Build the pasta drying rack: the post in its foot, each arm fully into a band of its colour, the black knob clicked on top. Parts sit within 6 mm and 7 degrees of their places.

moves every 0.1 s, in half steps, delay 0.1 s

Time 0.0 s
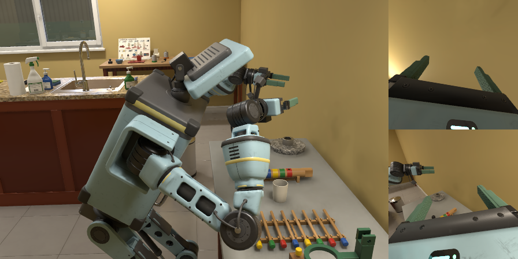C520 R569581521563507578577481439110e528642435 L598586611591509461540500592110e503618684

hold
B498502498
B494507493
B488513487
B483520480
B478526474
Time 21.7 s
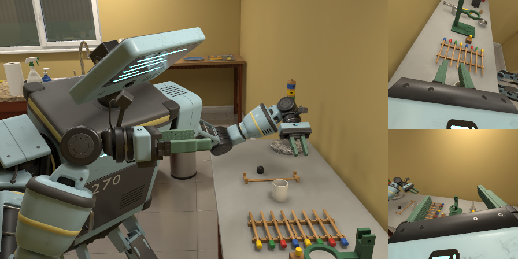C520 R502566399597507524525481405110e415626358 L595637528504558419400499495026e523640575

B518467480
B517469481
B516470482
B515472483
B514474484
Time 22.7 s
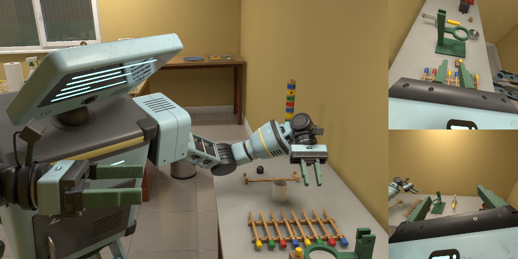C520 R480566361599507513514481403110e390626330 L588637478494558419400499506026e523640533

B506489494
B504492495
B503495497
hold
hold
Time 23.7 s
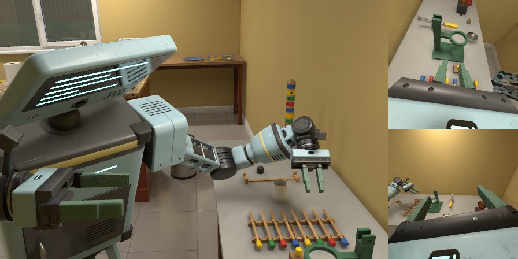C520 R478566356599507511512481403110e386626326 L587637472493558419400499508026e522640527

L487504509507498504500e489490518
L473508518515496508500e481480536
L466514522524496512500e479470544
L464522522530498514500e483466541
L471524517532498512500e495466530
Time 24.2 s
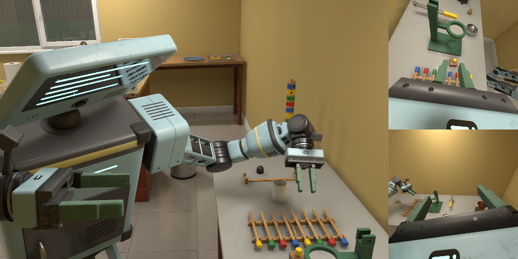C520 R478566356599507511512481403110e386626326 L580640476490570429401491504026e518634535

L478528513534500513500
L485530511534502511500
L492530508535502507500e516458512
L495532505536502505500e519446513
L497534503536504503500e523450506
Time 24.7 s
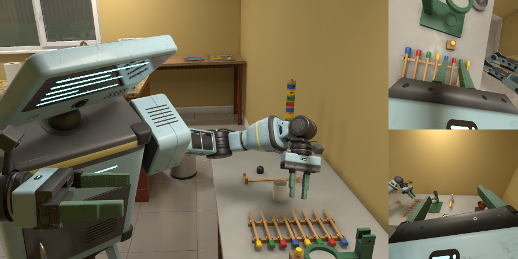C520 R478566356599507511512481403110e386626326 L577648478484588455402482500026e521623539

L499534504534504502500
L501532504535504501500
L500532506535504499500
L498532510535506499500
L497532512536506497500
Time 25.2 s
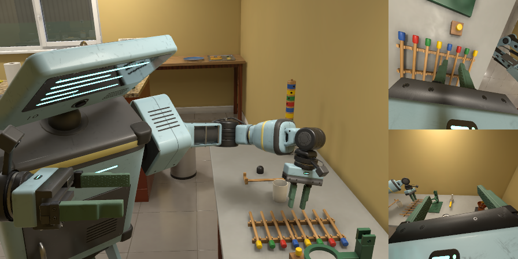C520 R478566356599507511512481403110e386626326 L576658480482598487402482498026e528614537

L495532513536506497500
L492530515534504494500
L489530518534504494500
L486528521534504494500
L486528523535504492500
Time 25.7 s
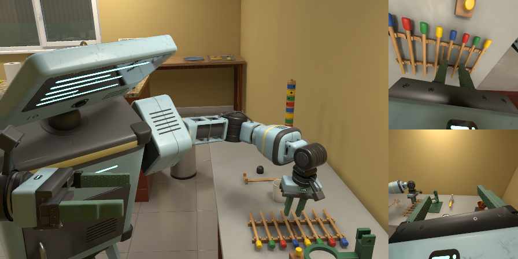C520 R478566356599507511512481403110e386626326 L574667485488596524401489497026e533607534

L481528526535504490500
L476526529535504492500
L474526531533504492500
L474522531531504491500
L477518527525502492500
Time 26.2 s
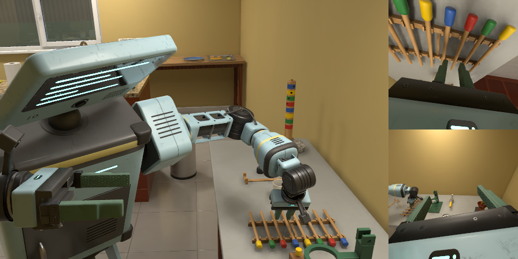C520 R478566356599507511512481403110e386626326 L567674493498585553400498499026e537602531

L483512520518500494500
L491506512
L497502503502500499500
hold
hold
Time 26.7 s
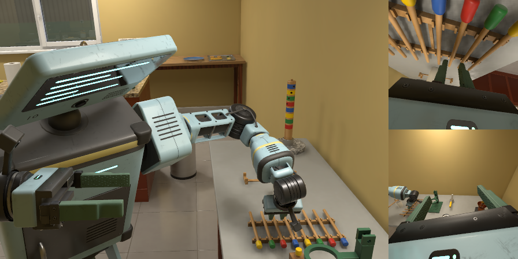C520 R478566356599507511512481403110e386626326 L565675495500582557400501498026e538601530

L503516503500502502500
L504530507
L504534507
L503532505
L501530502
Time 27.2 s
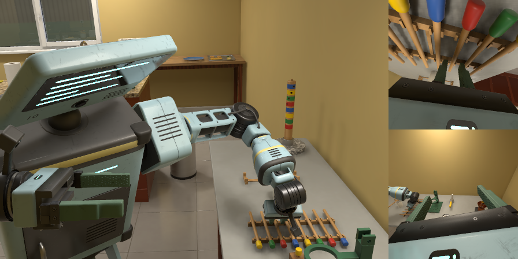C520 R478566356599507511512481403110e386626326 L566683497499582557400500499026e540599527

L500526500
L500514500
L500504500
hold
L500500500500500498473
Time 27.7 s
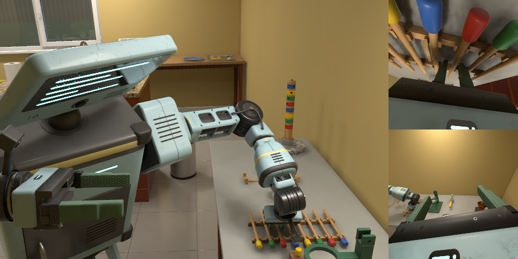C520 R478566356599507511512481403110e386626326 L566685497499582557400500499026e542597524

hold
hold
hold
hold
hold
L498478500500500502500
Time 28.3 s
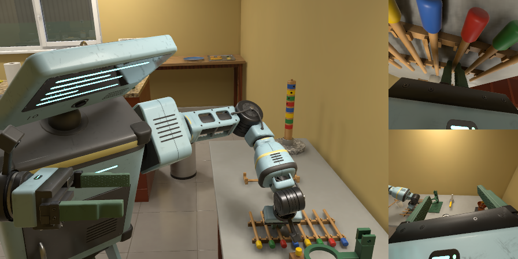C520 R478566356599507511512481403110e386626326 L566685496500582557400501499008e542597524

L499456498498496501500
L502460492491486504500
L504474491486476505500
L505482487484470506500e491504512
L506484485482468506500
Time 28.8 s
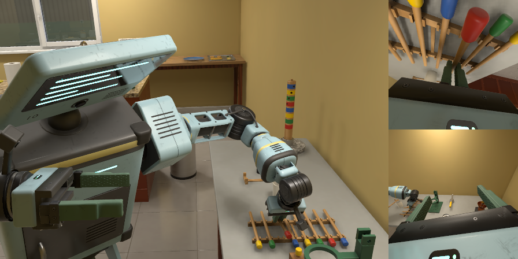C520 R478566356599507511512481403110e386626326 L567677494489587549401496484008e537602531

L506484485482468506500
L506482485482466508500
L506484485482466508500
L506484485480468505500
L508482485480468505500
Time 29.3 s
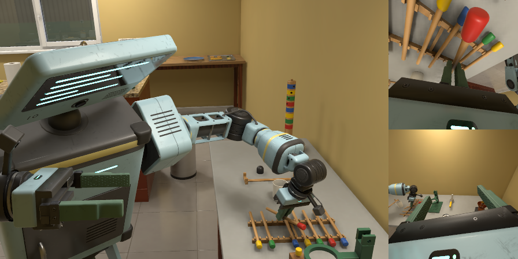C520 R478566356599507511512481403110e386626326 L569672490470592523413483454008e535605533

L508482484482466506500
L508482484482468506500
L508484484480468507500
L508482484480466507500
L508482484482466506500
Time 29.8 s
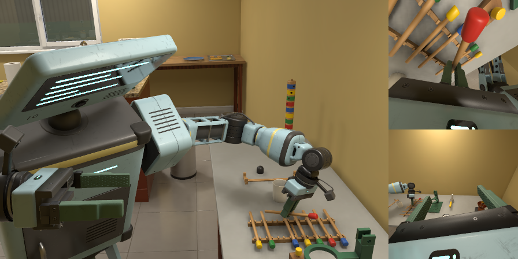C520 R478566356599507511512481403110e386626326 L571667486461592498430469435008e532610535

L510480484482468506500e490510508
L511480482480468507500
L511480482480468507500
L512482484482468506500
L512480484482466506500
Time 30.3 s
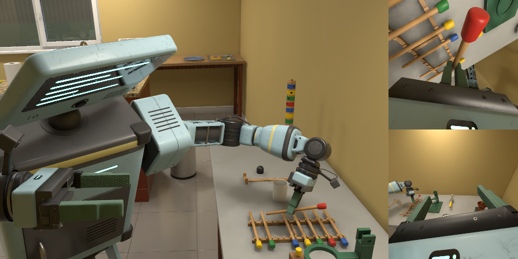C520 R478566356599507511512481403110e386626326 L574661481461586467457452424008e528614537

L513480483480466507500
L513480483480468505500
L514480485482468506500
L514478485482466508500
L514478485480466507500
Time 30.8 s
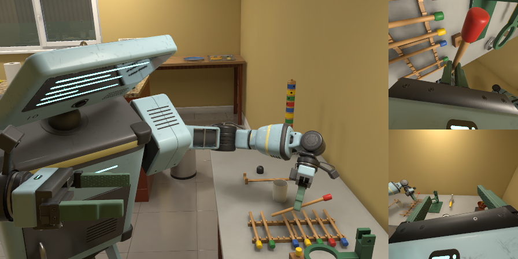C520 R478566356599507511512481403110e386626326 L577656477469577444483437424008e524621539

L514480485480468505500
L516478485480468505500
L516478485482466506500
L516478485482466506500e476522506
L516478487480468507500
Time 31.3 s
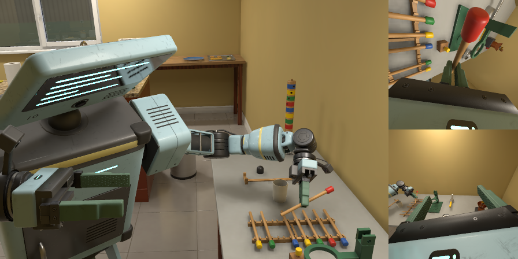C520 R478566356599507511512481403110e386626326 L582649472488562422512423437008e517628540

L516478487480468507500
L517478488482466506500
L517478488482466506500
L517478490480468505500
L517478492482470506500
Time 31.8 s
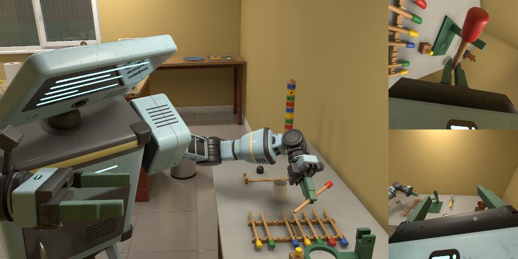C520 R478566356599507511512481403110e386626326 L586644470508548413531415457008e510636540

L514484493486476505500
L510490494489482503500
L505494497493490502500
hold
hold
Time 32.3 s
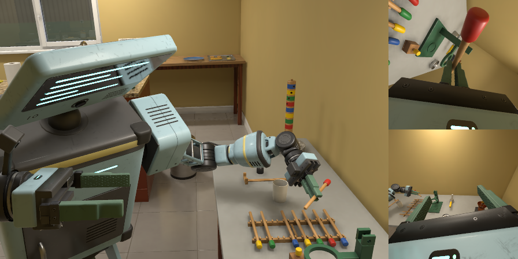C520 R478566356599507511512481403110e386626326 L588641468519541411539413469008e506639540

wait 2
B499502501
B497505503
B495508504
B494511506
B493513507
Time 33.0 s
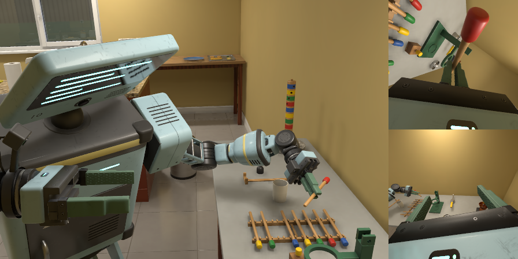C520 R481566361599507513514481403110e389626330 L589641475520541411540414469008e507639544

B492515508
B490517509
B488519511
B487522512
B486524514
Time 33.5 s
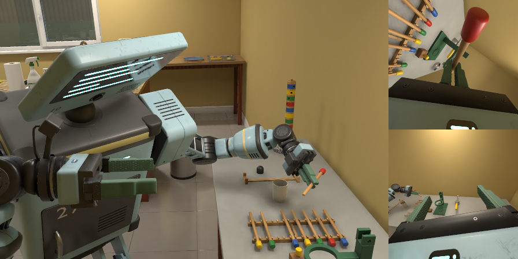C520 R488566373598507516517481403110e398626339 L592641491523541412541414471008e507639558

B485526515
B484528515
B483530516
B482531517
B481532518
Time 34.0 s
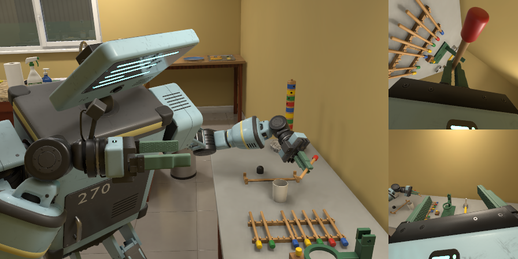C520 R500566397597507523524481405110e411626355 L597641522529541414543414473008e507639580

B480534519
B480536520
B479537520
B478537521
B478538521
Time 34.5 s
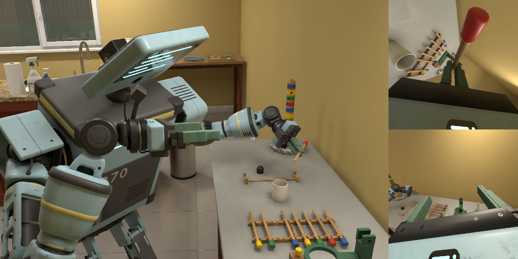C520 R512566422595507529530481407110e427626376 L599641553535541416544414476008e505639608

B477538522
B477539522
B477540522
B477540522
B477539522
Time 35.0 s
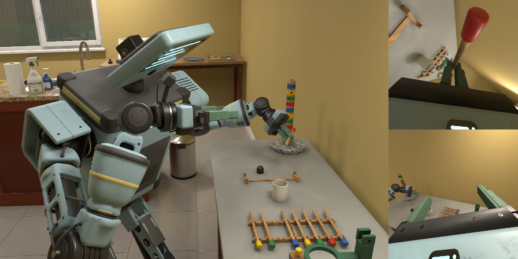C520 R523566457592507538539481410110e442626401 L599641596543541419546414481008e501639639

B477539522
B477539522
B477539521
B478538520
B479537520
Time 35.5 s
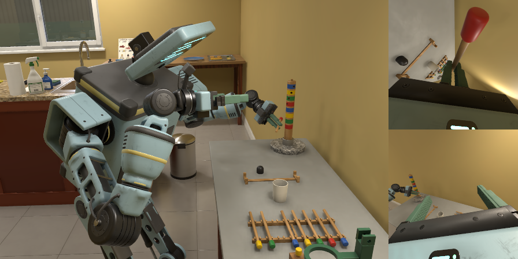C520 R531566489589507545546481413110e454626426 L595641633549541423548414484008e494639668

B479535520
B479534520
B480533519
B482532518
B483530516
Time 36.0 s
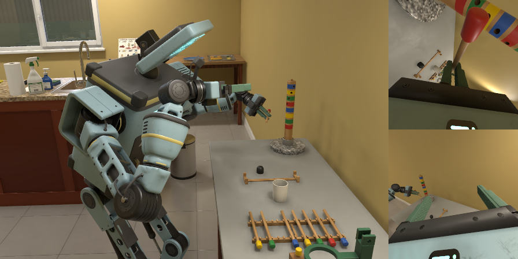C520 R535566514586507551551481416110e464626450 L590641662554541426549413488008e486639693

B484529515
B484527515
B485525514
B487523513
B489520511
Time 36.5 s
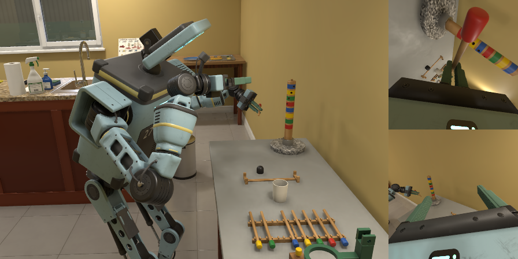C520 R538566536583507556556481419110e470626468 L584641687558541429549413490008e478639712

B490518510
B491516509
B492513508
B494511506
B495509504
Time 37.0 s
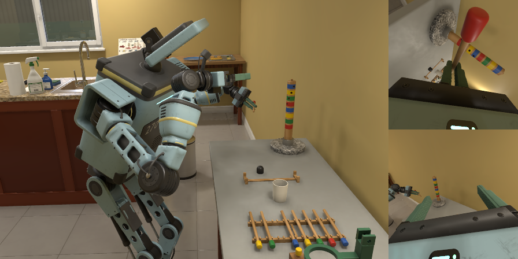C520 R539566550581507558558481421110e473626478 L580641702560541431549413492008e474639723

B497506503
B498503502
hold
hold
hold
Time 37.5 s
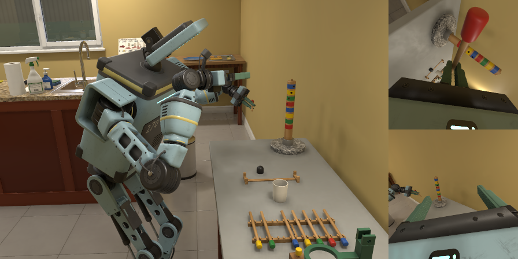C520 R539566551581507559559481421110e474626480 L579641704561541432550413492008e473639725

hold
hold
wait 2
L519506497
L541512492
L563518487
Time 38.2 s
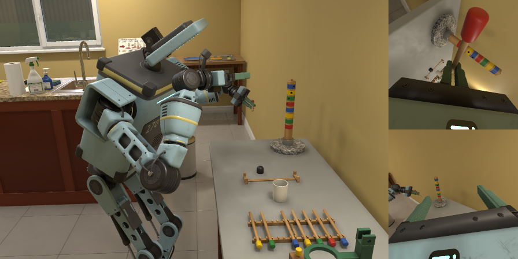C520 R539566551581507559559481421110e474626480 L583642703560541431549413492008e476639725

L578524485
L585526482
L587526483
L589526483
L589528483
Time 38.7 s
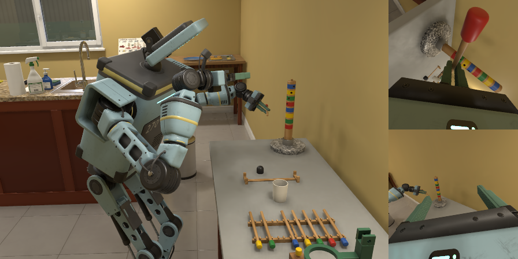C520 R539566551581507559559481421110e474626480 L603648699560541431550414492008e497635724

L585528482
L579524483
L564516485
L546512489
L524508494
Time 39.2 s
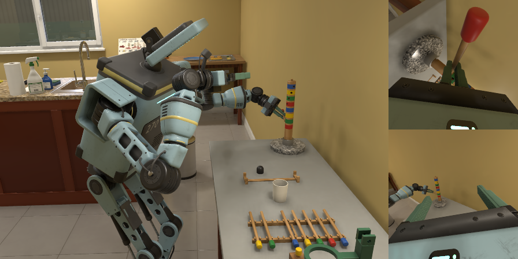C520 R539566551581507559559481421110e474626480 L624654695561541432550413492008e516633715

L507504498500502500500
hold
hold
hold
hold
L492504498502498500500
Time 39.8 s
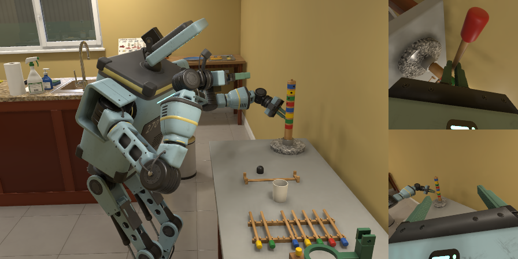C520 R539566551581507559559481421110e474626480 L625655694560541431549413492008e517633714

L487508495
L490508489
L501506486500500498500
L506504485
L504504484e500498502
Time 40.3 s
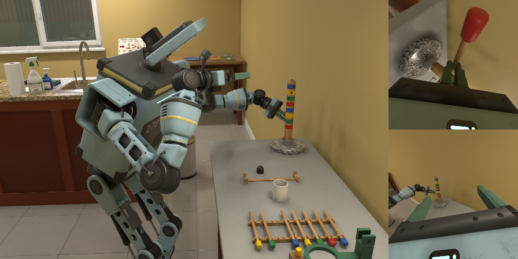C520 R539566551581507559559481421110e474626480 L624657691561541432549413491008e515635714

L499500487
L496498491
hold
hold
hold
L497498489
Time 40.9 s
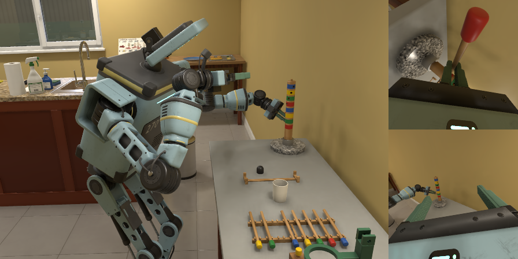C520 R539566551581507559559481421110e474626480 L624657689561541432549413491008e514635715

L495498480
L496498476502500500500
L497498479
L497498487
L499500496498500500500
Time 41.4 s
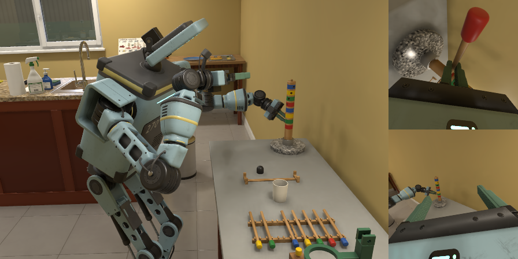C520 R539566551581507559559481421110e474626480 L623656685561542433549414490008e512635716

L500504500494500500500
L500506500489500501500
L500508502489500501500
L501506502489500501518
hold
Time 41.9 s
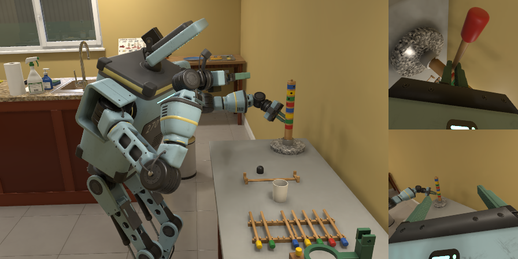C520 R539566551581507559559481421110e474626480 L623658685561537430550413497010e513638714

L500502500
hold
hold
hold
hold
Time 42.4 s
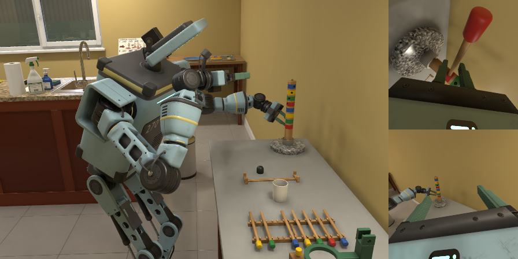C520 R539566551581507559559481421110e474626480 L623658685561537430550414498026e513638714

hold
hold
L488492516
L473482532
L459476539
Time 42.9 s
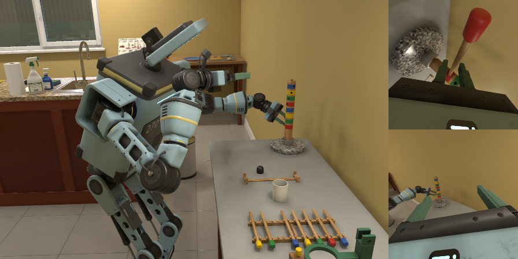C520 R539566551581507559559481421110e474626480 L620656689561537430550414498026e510637716

L449476539
L434472539
L420470538
L415470536
L415470536
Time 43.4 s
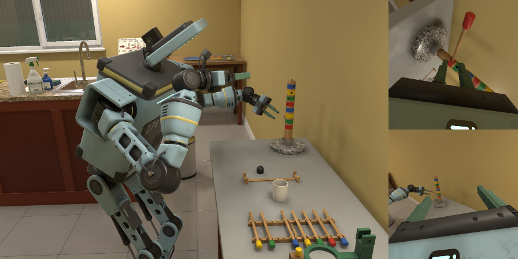C520 R539566551581507559559481422110e474626480 L604650698561537430550414498026e492636725

L417470535
L422472532
L438478526
L456484520
L477492511
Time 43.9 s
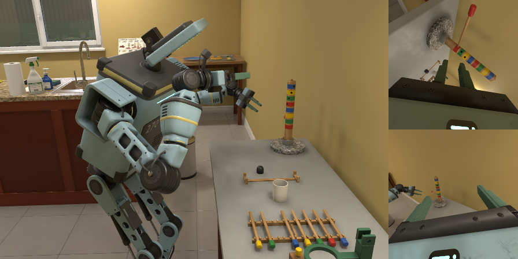C520 R539566551581507559559481421110e474626480 L584642706561537430550414498026e477637726

hold
hold
hold
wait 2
B501497498
B504492496
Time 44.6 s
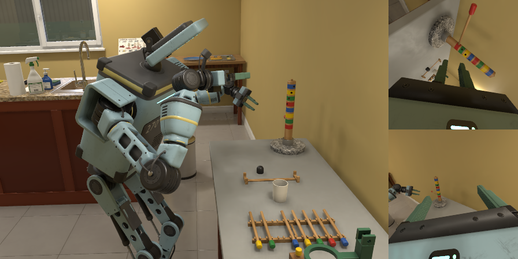C520 R539566551581507559559481421110e473626480 L583642707560537429550414498026e476638726

B507485493
B509479490
B510475487
B512471486
B514468484
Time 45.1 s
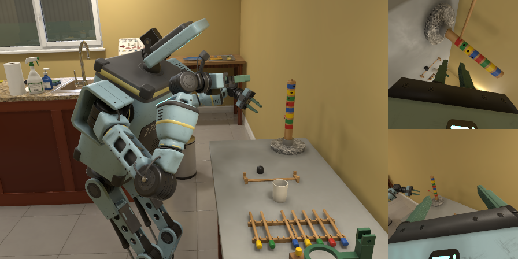C520 R537566537583507556556481419110e468626466 L586642691558537427550414496026e481638711

B515466483
B515465482
B515464482
B514465483
B514467484
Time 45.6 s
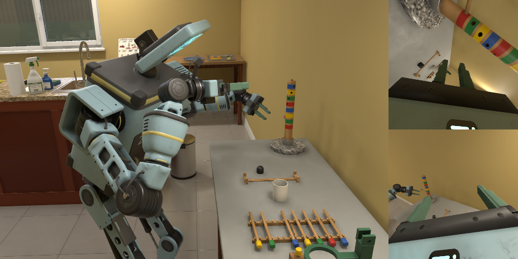C520 R532566509586507550551481416110e459626443 L591642660553537424550414493026e488638687

B513470485
B511475487
B509479489
B507484492
B504490495
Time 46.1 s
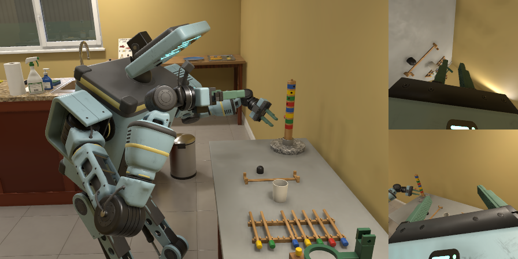C520 R527566489589507546546481413110e452626428 L594642636549537421549414490026e492638671

B502496498
B502498498
B505495497
B510491494
B514486491
